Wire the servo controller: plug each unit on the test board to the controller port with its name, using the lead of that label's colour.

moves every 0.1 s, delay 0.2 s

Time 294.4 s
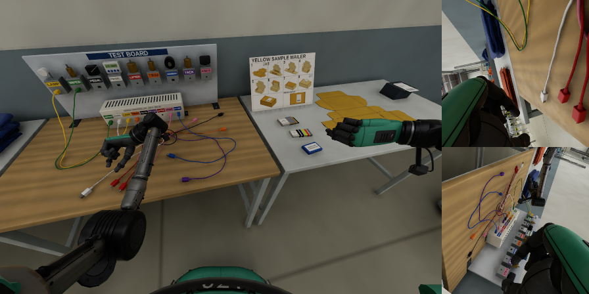C547 R590582346470537588407507465012t515528624i515566625m507544574r490540566l478539560e629537234 L405614333462554425589498454015t515474624i515432625m507456574r490460566l478461559e445592275 E500543

L499517499500491498500e500490511
L499523499501496499500e493496504
L499526499e492499501
L499522499e495499502
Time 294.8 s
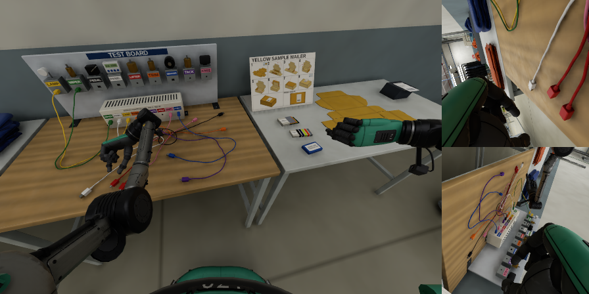C547 R590581346470537588407507465012t515528624i515566625m507544574r490540566l478539560e629537234 L404619332485556419597493477015t515474624i515432625m507456574r490460566l478461559e448585282 E500543

L500512499500500500500e498500501
Le500500501
hold
hold
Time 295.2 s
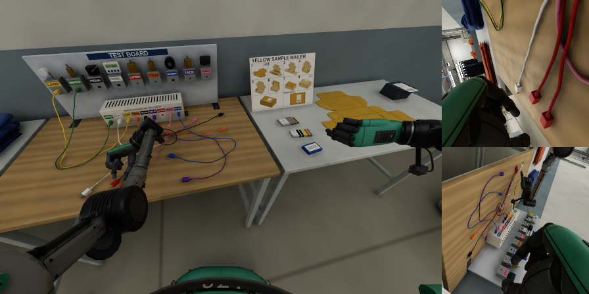C547 R590582346470537588407507465012t515528624i515566625m507544574r490540566l478539560e629537234 L404628332486557419597493478015t515474624i515432625m507456574r490460566l478461559e446585283 E500543

L500500500
L500501500
L501506500501500500500
L502512499502499500500
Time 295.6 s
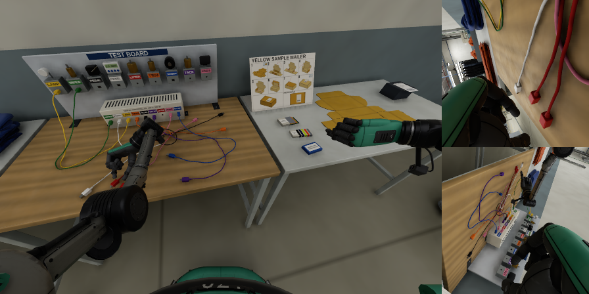C547 R590582346470537588407507465012t515528624i515566625m507544574r490540566l478539560e629537234 L404628332486557419597493478015t515474624i515432625m507456574r490460566l478461559e446585283 E500543

L502516497
L502516497501500499500
L500516496
L499515496
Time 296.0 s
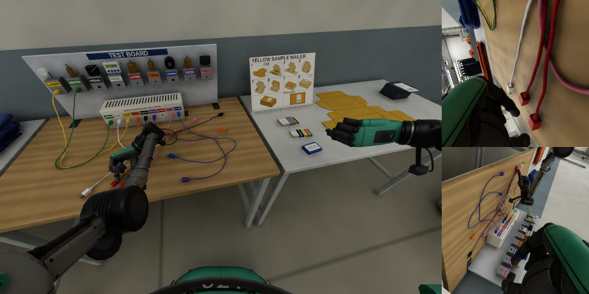C547 R590582346470537588407507465012t515528624i515566625m507544574r490540566l478539560e629537234 L405634331487558420598493479015t515474624i515432625m507456574r490460566l478461559e446585282 E500543

L499510497
hold
L500501499
hold
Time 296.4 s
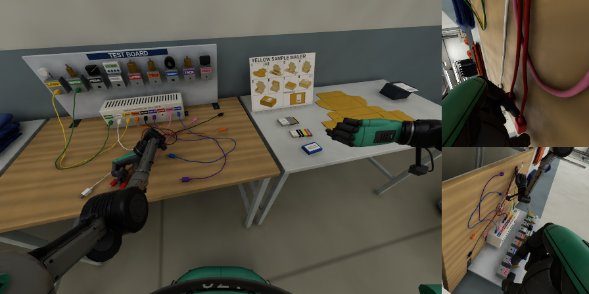C547 R590582346470537588407507465012t515528624i515566625m507544574r490540566l478539560e629537234 L405639330487559420597493479015t515474624i515433625m507456574r490460566l478461559e446585282 E500543

Lt500499500i500501500
Lt500496500i500505500
hold
Lt499496500i500506500
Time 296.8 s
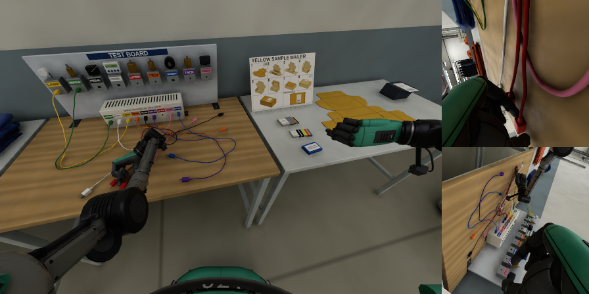C547 R590582346470537588407507465012t515528624i515566625m507544574r490540566l478539560e629537234 L405639330487559420597493479014t515474624i515433625m507456574r490460566l478461559e446586282 E500543

L500500500t500497500
Lt500497501
Lt500498500i501505499
Lt501490497i502513496m500500498r500500498l501500499
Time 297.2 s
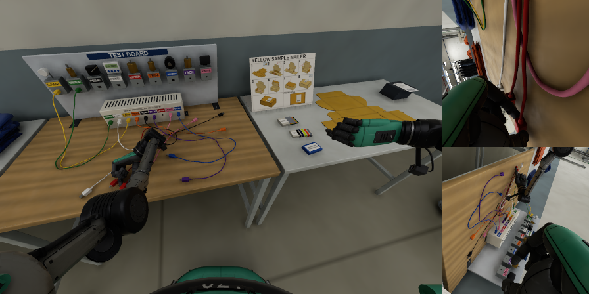C547 R590582346470537588407507465012t515528624i515566625m507544574r490540566l478539560e629537234 L405639330487559420597493479007t515469624i515438626m507456574r490460566l478461559e446586282 E500543

Lt501489496i502515495m500500497r500500497l501500497
Lt500494498i501507498m500500497r500500497
Lt500495499m500500497r500500497l500500498
L500495500m500500497r500500497l500500498
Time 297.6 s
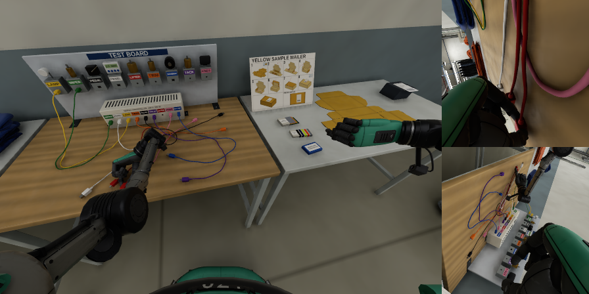C547 R590582346470537588407507465012t515528624i515566625m507544574r490540566l478539560e629537234 L405639330487559420597493479004t515467624i516441625m507456572r490460564l479461558e446586282 E500543

L500489500m500500497r500500497l500500498
L500484500i501505499m500500497r500499498l500499498
L500481500t501495499i501504499
L500480500t501496499r499498500
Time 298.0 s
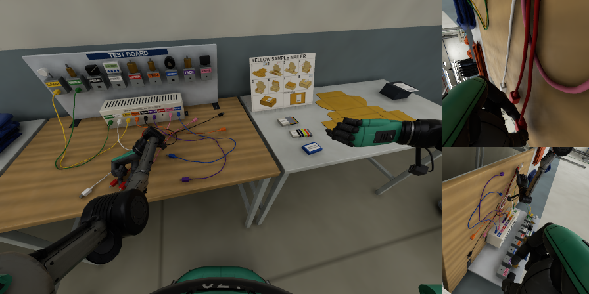C547 R590582346470537588407507465012t515528624i515566625m507544574r490540566l478539560e629537234 L405636330487559420597493479005t515468624i516441625m507456568r490460560l479460555e446586281 E500543

L499482500m500500501
L499488499i500504499r500500501l500500501
hold
hold
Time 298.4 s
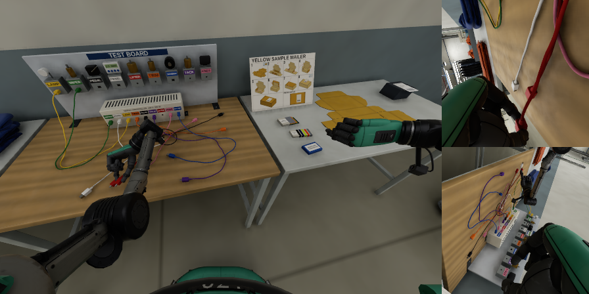C547 R590582346470537588407507465012t515528624i515566625m507544574r490540566l478539560e629537234 L405629330487559420597493479005t516468624i516441625m507456567r490458560l478459554e446588280 E500543

L506497502500506500500t500498499m500500501e498506494
L513493505500511500500t500493498i501508498r500500501e499511489
L518491506500515500500t501487496i502513496m499500500r500500499e502512487
L520490506500518500500t502483495i503516494m500500497r500499498l500500498e503512485
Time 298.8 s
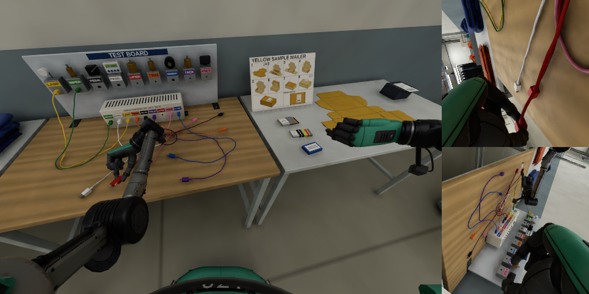C547 R590582346470537588407507465012t515528624i515566625m507544574r490540566l478539560e629537234 L406627330482559421596493473005t516468624i516441626m507456568r490459561l478459555e446589278 E500543

L521489506500519500500e501511485
L521489506499519500500t502482494i503518493m500500497r500499497l501499498e501510486
L521489507499519499500t501484495i502516494m500499498l501499498
L521490507500519499500m500499498r499499498l500499498
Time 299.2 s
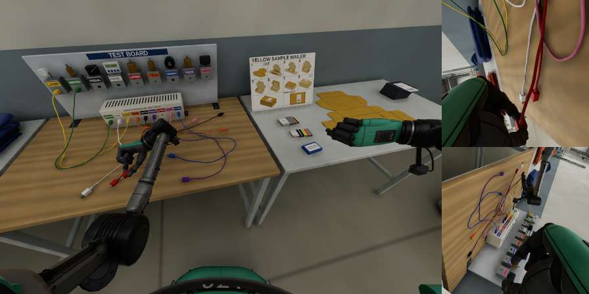C547 R590581346470537588407507465012t515528624i515566625m507544574r490540566l478539560e629537234 L414623334462559429585493449003t516467624i516442626m507456566r490458559l478459553e447594272 E500543

L521491506500518500500m500499498
L521492506500518500500
L522494506500519499500
L522497506500519499500
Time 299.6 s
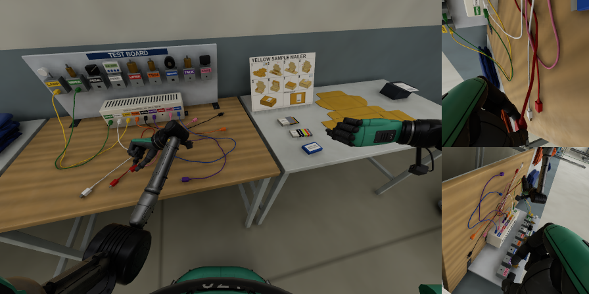C547 R590581346470537588407507465012t515528624i515566625m507544574r490540566l478539560e629537234 L423619337444559442568492427004t515467624i516442625m507455563r490457556l478458551e448597266 E500543

L522498507500519500500
L522499507500519500500
L522499506500519499500
L521499506500519499500
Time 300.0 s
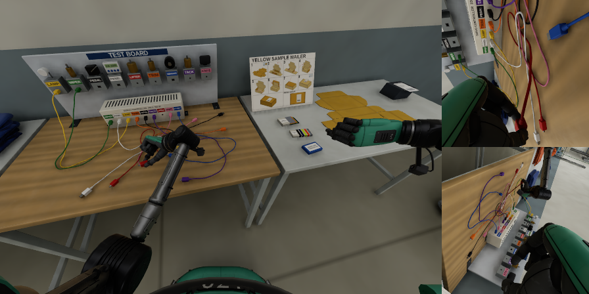C547 R590581346470537588407507465012t515528624i515566625m507544574r490540566l478539560e629537234 L432617341430559460544492410004t515467624i516442625m507455563r490457556l478458551e449600261 E500543

L521499506500519499500e492504492
L522498507500519499500e482502497
L522499507500519499500t502482494i503518493r500500499e475499501
L521499507500518499500e472496504
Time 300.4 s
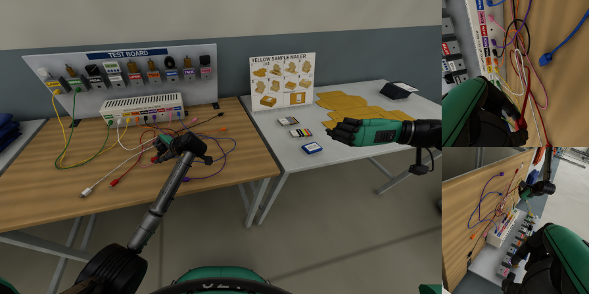C547 R590581346470537588407507465012t515528624i515566625m507544574r490540566l478539560e629537234 L441617345422560482516491402004t515467624i516442625m507455563r490457556l478458551e447602256 E500543

L520499506500518499500t502478492i504521491e471494506
L520499506500519499500t503475490i505525489e476496503
L521499506500519498500t503472488i505528486e484498499
L520499507501519498500t503474489i504527487
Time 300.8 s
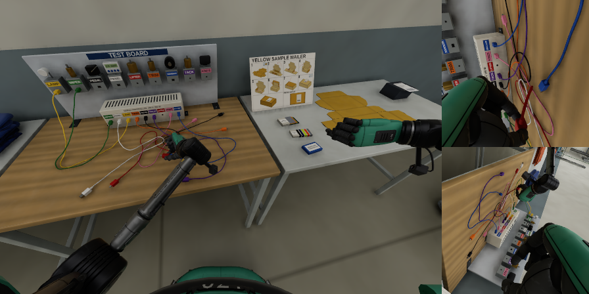C547 R590581346470537588407507465012t515528624i515566625m507544574r490540566l478539560e629537234 L450617348420560504488491401004t515467624i517442626m507455563r490457556l478458551e436601258 E500543

L520499507501519499500t503477491i505523489
L520499506500519499500t503476490i504525488
L520499506500519499500t502483494i503518493m500500499r500499499
L520499507500519499500
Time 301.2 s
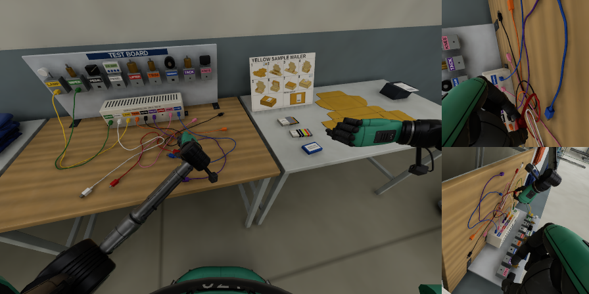C547 R590581346470537588407507465012t515528624i515566625m507544574r490540566l478539560e629537234 L459616352425561524464492407003t515466624i516442625m507455563r490457556l478458551e430600257 E500543

L519499507500519499500t503479492i504522491
L519498507501519498500t503476490i505525488m500500501
L519498507501519498500t503473488i505528486
L519499507500519499500t504470486i506532483
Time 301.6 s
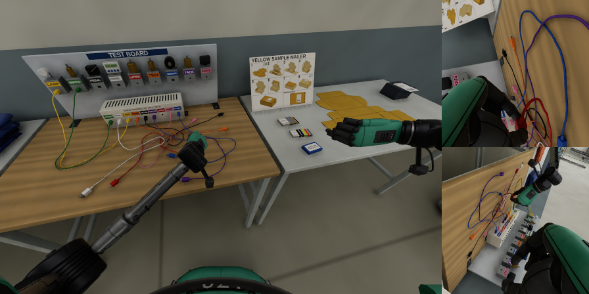C547 R590581346470537588407507465012t515528624i515566625m507544574r490540566l478539560e629537234 L468616356435562544439492421003t515466624i516441626m507455562r490457555l478458551e426599257 E500543

L519499508500519499500t505467484i507534481
L519499508501519498500
L519499508501520498500
L519499507500520499500
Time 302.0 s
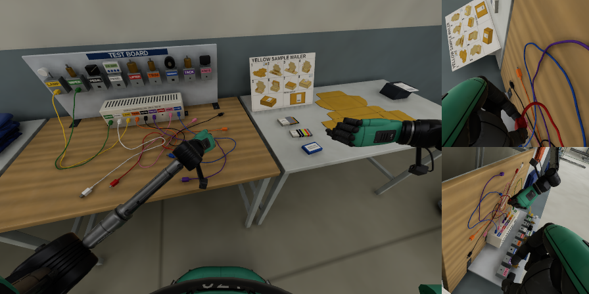C547 R590581346470537588407507465012t515528624i515566625m507544574r490540566l478539560e629537234 L478616360454563562417494445003t516466624i516442625m507455563r490457555l478458551e422597259 E500543

L518499508500519499500
L519499508500519498500
L519499508500519498500
L518499508501519499500
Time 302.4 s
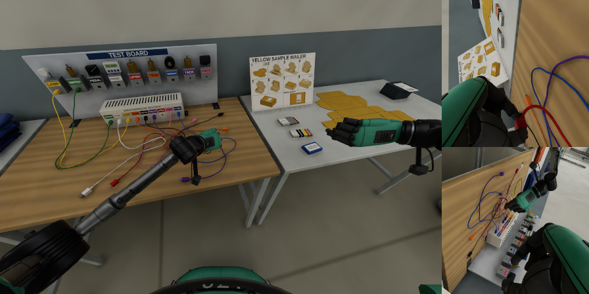C547 R590581346470537588407507465012t515528624i515566625m507544574r490540566l478539560e629537234 L487616364475563573404495471003t516466624i516442625m507455563r490457555l478458551e417592264 E500543

L515499508501517499500
L512499506500513499500
L507499503500507499500
L503499501500503499500t504470486i506531483
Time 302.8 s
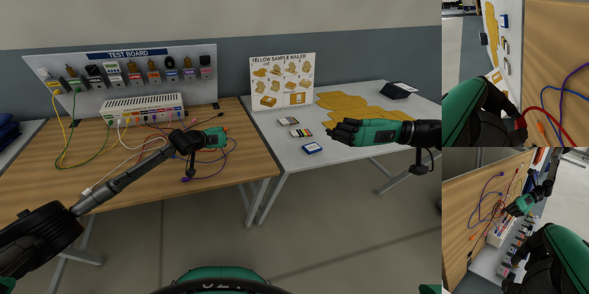C547 R590581346470537588407507465012t515528624i515566625m507544574r490540566l478539560e629537234 L495615367493562578400497494003t516466624i516442625m507455563r490457555l478458551e414585272 E500543

L500500500t503478491i505524489m500500499
Lt502486496i503517494l500500499
Lt502485495
B504503503
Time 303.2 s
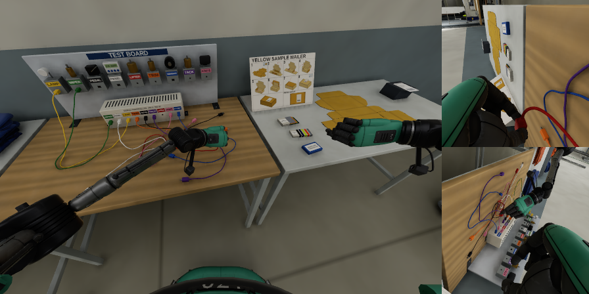C547 R590581346470537588407507465012t515528624i515566625m507544574r490540566l478539560e629537234 L497615368499562578400498501003t515466624i516442625m507455562r490457555l478458551e414583274 E500543

Li502516494l501500501 B511509508
B518516513
L497502503 B525522517
B531527522
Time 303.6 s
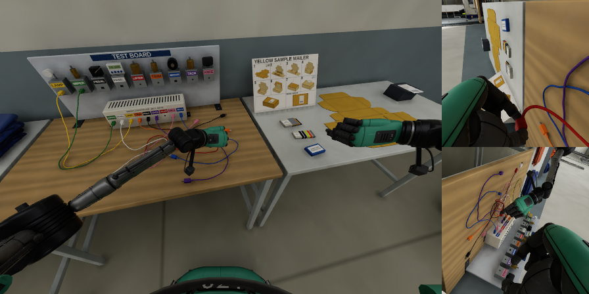C547 R590581347470537588407507465012t515528624i515566625m507544574r490540566l478539560e629537234 L496615369499562578400498501004t515467624i516442626m507455562r490456555l478458550e413583275 E500543

B535531525
B537533527
B538534528
B538534528
